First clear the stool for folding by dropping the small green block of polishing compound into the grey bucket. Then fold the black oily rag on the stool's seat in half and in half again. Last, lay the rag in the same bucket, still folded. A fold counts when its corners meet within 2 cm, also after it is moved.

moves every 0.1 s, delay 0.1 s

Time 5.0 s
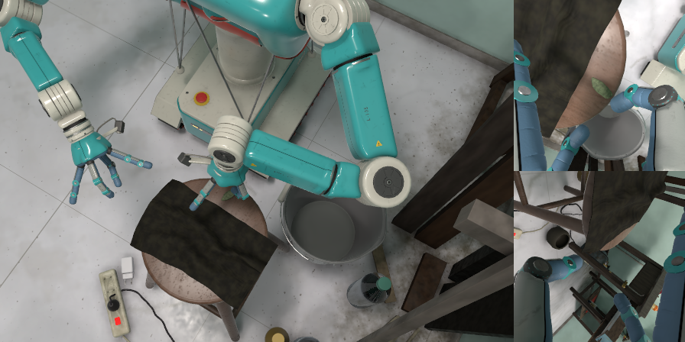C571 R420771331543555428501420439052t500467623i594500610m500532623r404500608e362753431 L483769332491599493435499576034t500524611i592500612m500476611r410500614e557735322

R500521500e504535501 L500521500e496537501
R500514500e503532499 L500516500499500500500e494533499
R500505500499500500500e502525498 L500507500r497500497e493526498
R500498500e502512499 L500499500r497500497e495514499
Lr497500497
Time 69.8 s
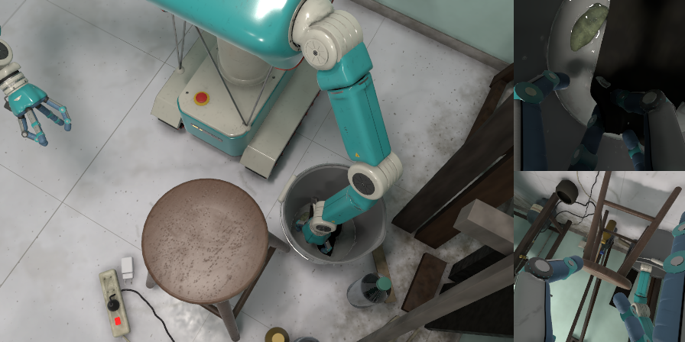C571 R380778367552557436584479550050t500469623i594500610m500532623r408500612e338725468 L541891324491599489565514575007t500525623i548500623m500504624r452500623e566768340

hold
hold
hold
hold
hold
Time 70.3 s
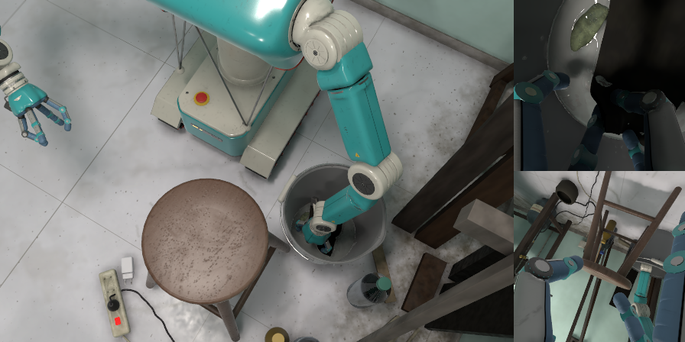C571 R380778367552557436584479550050t500469623i594500610m500532623r408500612e338725468 L541891324491599489565514575007t500525623i548500623m500504624r452500623e566768340

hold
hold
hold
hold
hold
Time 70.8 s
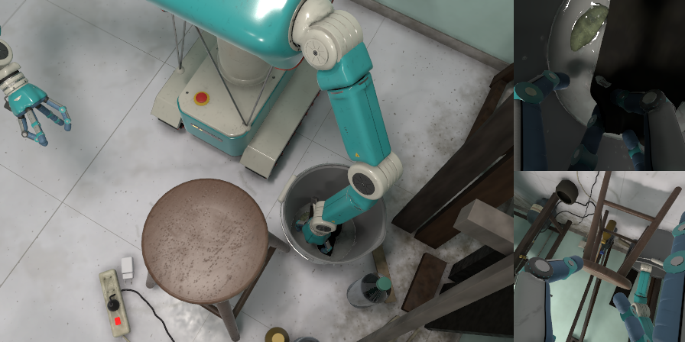C571 R380778367552557436584479550050t500469623i594500610m500532623r408500612e338725468 L541891324491599489565514575007t500525623i548500623m500504624r452500623e566768340

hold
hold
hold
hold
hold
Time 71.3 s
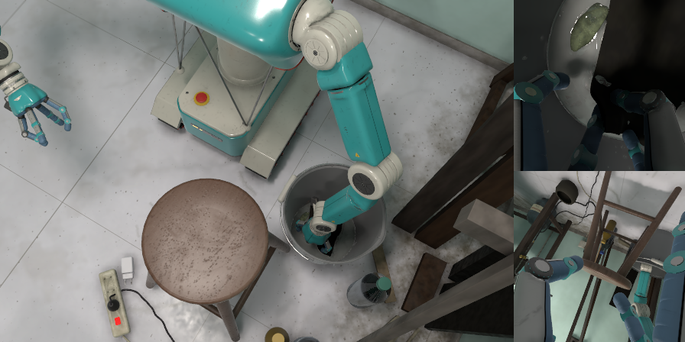C571 R380778367552557436584479550050t500469623i594500610m500532623r408500612e338725468 L541891324491599489565514575007t500525623i548500623m500504624r452500623e566768340

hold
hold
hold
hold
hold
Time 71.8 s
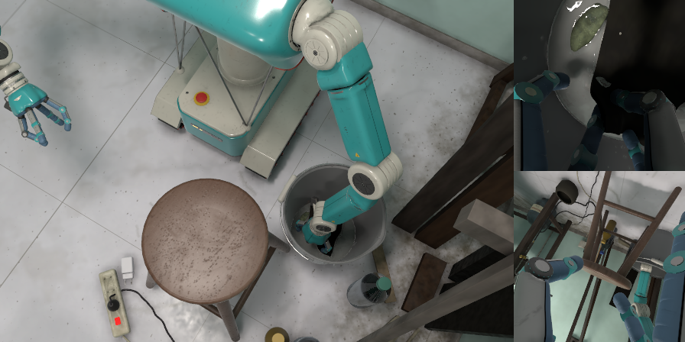C571 R380778367552557436584479550050t500469623i594500610m500532623r408500612e338725468 L541891324491599489565514575007t500525623i548500623m500504624r452500623e566768340

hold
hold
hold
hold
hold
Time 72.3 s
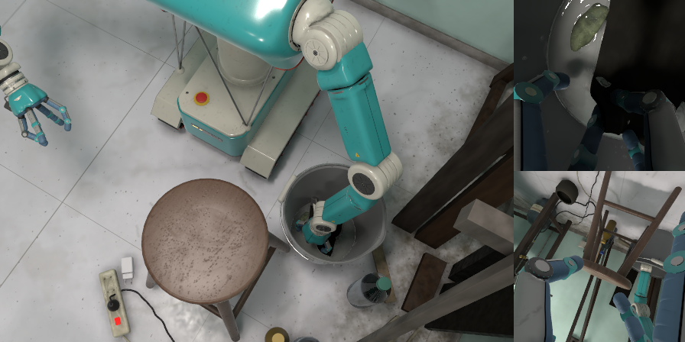C571 R380778367552557436584479550050t500469623i594500610m500532623r408500612e338725468 L541891324491599489565514575007t500525623i548500623m500504624r452500623e566768340

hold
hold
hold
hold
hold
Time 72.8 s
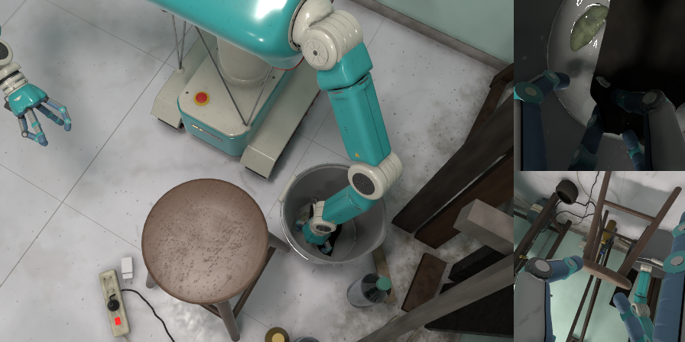C571 R380778367552557436584479550050t500469623i594500610m500532623r408500612e338725468 L541891324491599489565514575008t500525623i548500623m500504624r452500623e566768340

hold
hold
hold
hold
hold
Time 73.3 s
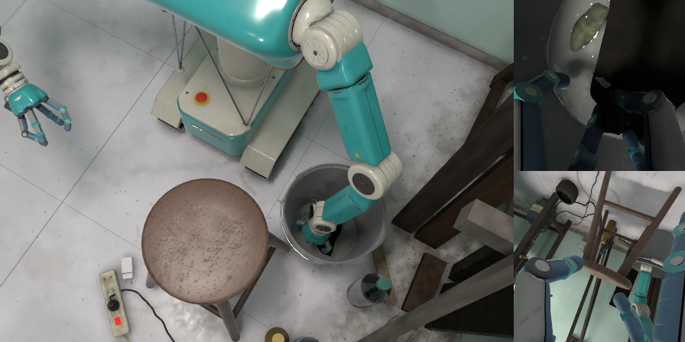C571 R380778367552557436584479550050t500469623i594500610m500532623r408500612e338725468 L541891324491599489565514575008t500525623i548500623m500504624r452500623e566768340

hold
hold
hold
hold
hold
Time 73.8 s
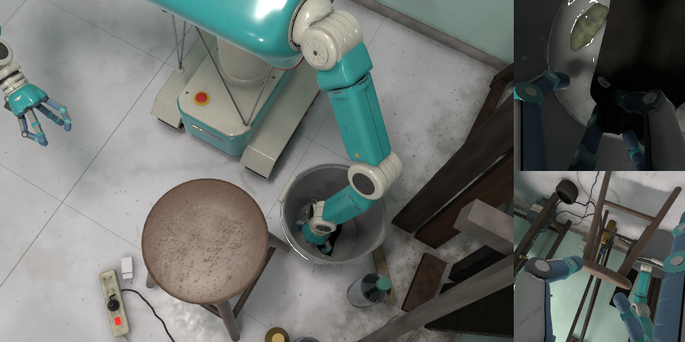C571 R380778367552557436584479550050t500469623i594500610m500532623r408500612e338725468 L541891324491599489565514575008t500525623i548500623m500503624r452500623e566768340

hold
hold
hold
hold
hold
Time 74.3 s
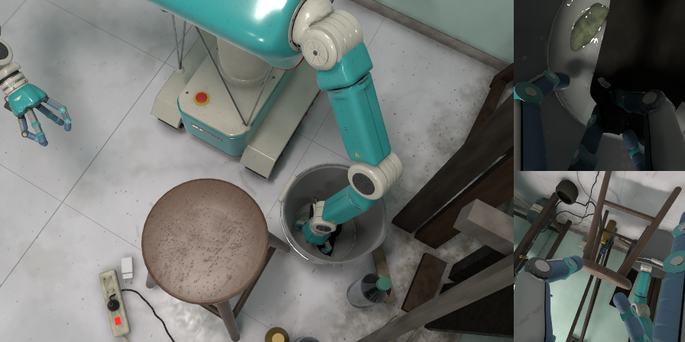C571 R380778367552557436584479550050t500469623i594500610m500532623r408500612e338725468 L541891324491599489565514575008t500525623i548500623m500503624r452500623e566768340

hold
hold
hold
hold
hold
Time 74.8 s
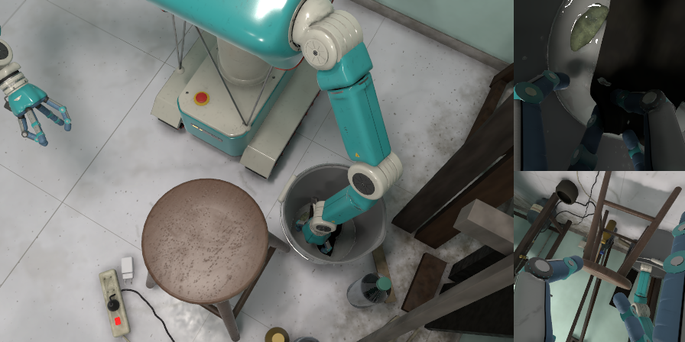C571 R380778367552557436584479550050t500469623i594500610m500532623r408500612e338725468 L541891324491599489565514575008t500525623i548500623m500503624r452500623e566768340

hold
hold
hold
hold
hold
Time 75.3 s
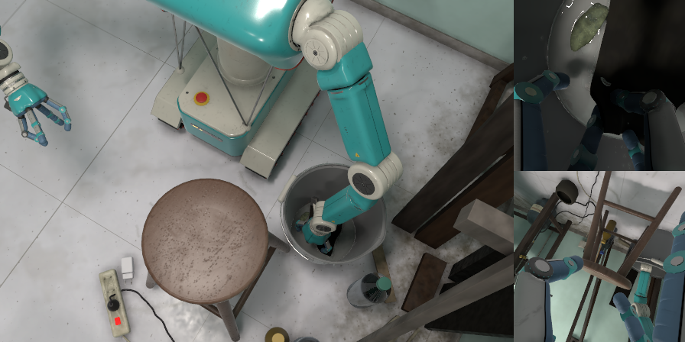C571 R380778367552557436584479550050t500469623i594500610m500532623r408500612e338725468 L541891324491599489565514575008t500525623i548500623m500503624r452500623e566768340

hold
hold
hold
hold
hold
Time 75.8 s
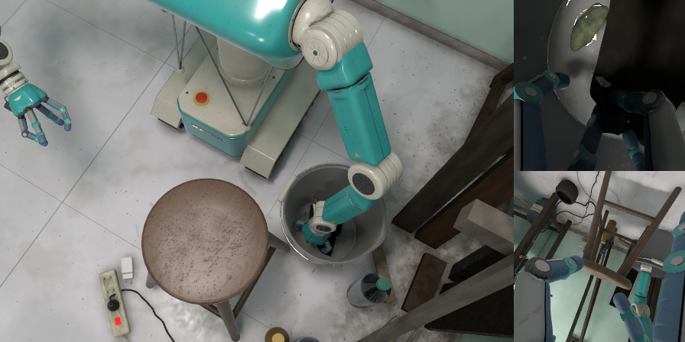C571 R380778367552557436584479550050t500469623i594500610m500532623r408500612e338725468 L541891324491599489565514575008t500525623i548500623m500503624r452500623e566768340

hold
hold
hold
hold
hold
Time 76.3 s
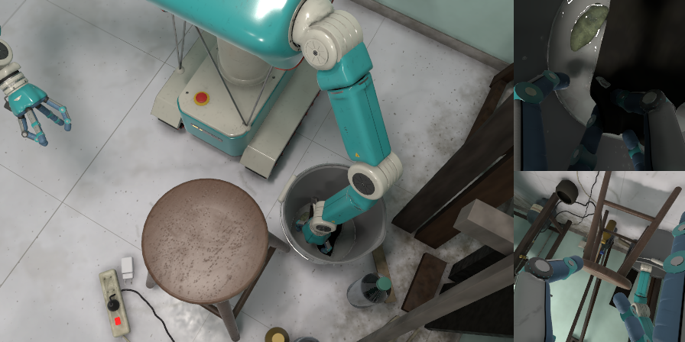C571 R380778367552557436584479550050t500469623i594500610m500532623r408500612e338725468 L541891324491599489565514575008t500525623i548500623m500503624r452500623e566768340

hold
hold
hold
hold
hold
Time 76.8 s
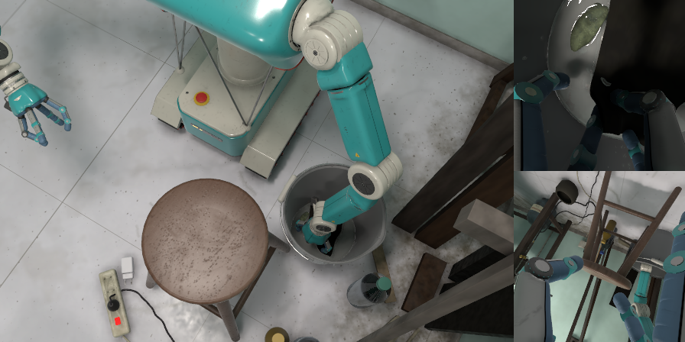C571 R380778367552557436584479550050t500469623i594500610m500532623r408500612e338725468 L541891324491599489565514575008t500525623i548500623m500503624r452500623e566768340

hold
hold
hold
Lm500497501
hold
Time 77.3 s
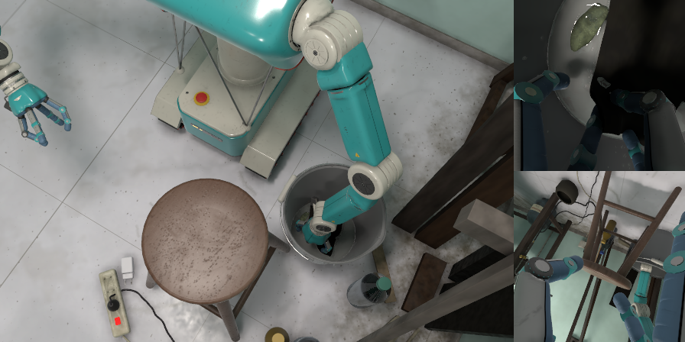C571 R380778367552557436584479550050t500469623i594500610m500532623r408500612e338725468 L541891324491599489565514575009t500525623i548500623m500503624r452500623e566768340

hold
hold
hold
hold
hold
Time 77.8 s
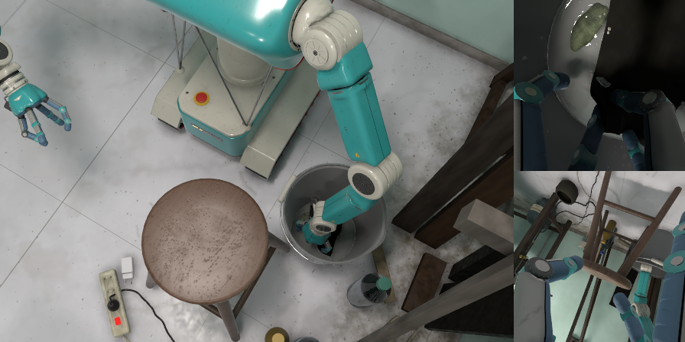C571 R380778367552557436584479550050t500469623i594500610m500532623r408500612e338725468 L541891324491599489565514575007t500525623i548500623m500504624r452500623e566768340

hold
hold
hold
hold
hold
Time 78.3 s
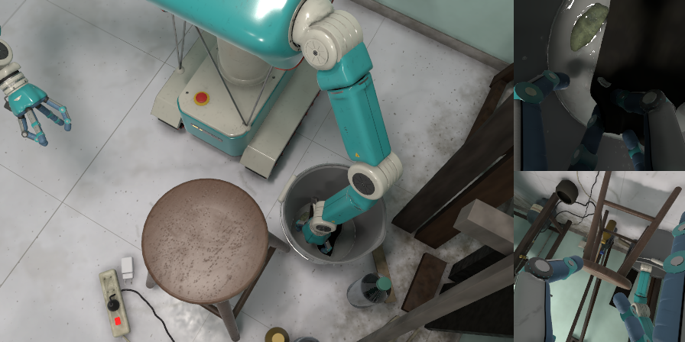C571 R380778367552557436584479550050t500469623i594500610m500532623r408500612e338725468 L541891324491599489565514575007t500525623i548500623m500504624r452500623e566768340

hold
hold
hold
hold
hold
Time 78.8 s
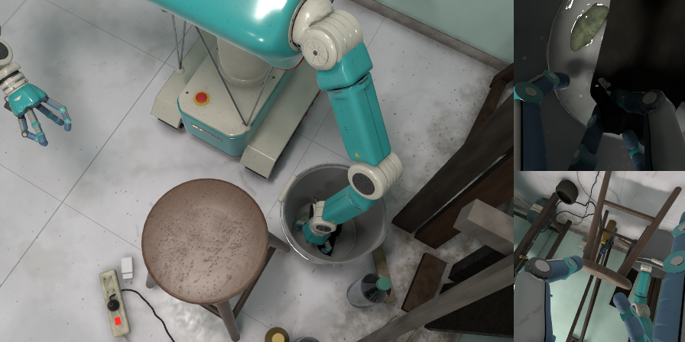C571 R380778367552557436584479550050t500469623i594500610m500532623r408500612e338725468 L541891324491599489565514575007t500525623i548500623m500504624r452500623e566768340

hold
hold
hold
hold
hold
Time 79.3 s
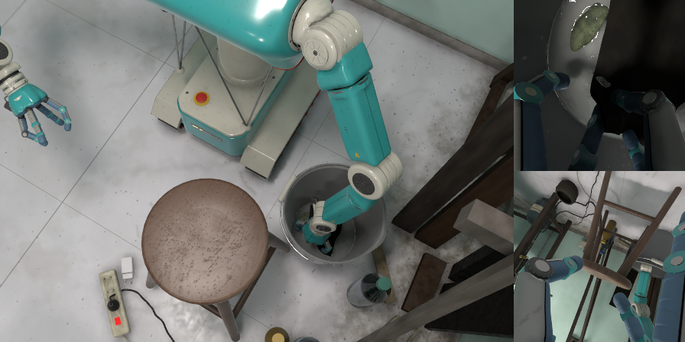C571 R380778367552557436584479550050t500469623i594500610m500532623r408500612e338725468 L541891324491599489565514575007t500525623i548500623m500504624r452500623e566768340

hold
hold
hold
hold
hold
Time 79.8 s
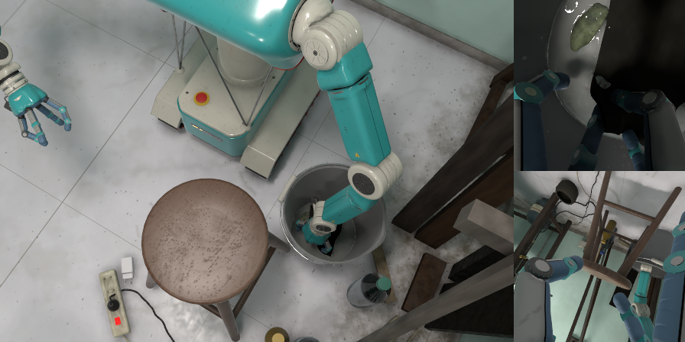C571 R380778367552557436584479550050t500469623i594500610m500532623r408500612e338725468 L541891324491599489565514575007t500525623i548500623m500504624r452500623e566768340

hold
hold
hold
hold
L498496499499500501500
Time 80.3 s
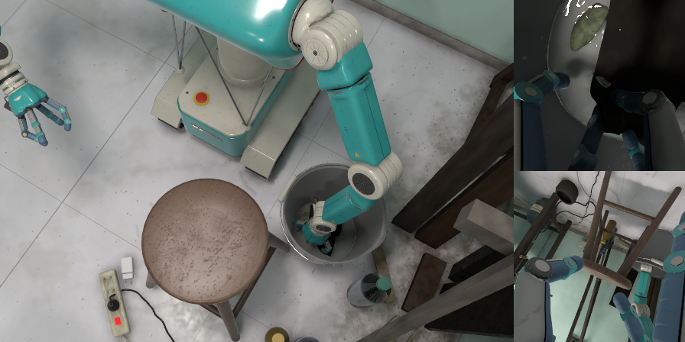C571 R380778367552557436584479550050t500469623i594500610m500532623r408500612e338725468 L541891324491599489565514575007t500525623i548500623m500504624r452500623e566768340

L497492497498500503500
L497488495497500503500
L497485495497500503500
L497480496
L499477497
